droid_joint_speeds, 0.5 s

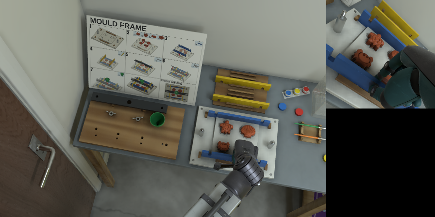R joints 33 78 42 22 -50 -41, 578 -266 40, -6 0 -100, 100 -3 -6, 0, tips 21 40 122, 22 60 122, 5 29 74, -8 27 70, -17 29 63. Torso joints 672. Base. Camera 165 -93 1318, 40 8 -92, 18 -98 -1

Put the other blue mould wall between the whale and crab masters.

[0.04, -0.06, -0.024, 0.18, 0.15, -0.18, 1.00, 0.000, 0.000, 0.000, 0.000, 0.000, 0.000, 0.000, 0.000, 0.000, 0.000, 0.000, 0.000, 0.000, 0.000, 0.000, 0.000, 0.000, 0.000, 0.000]
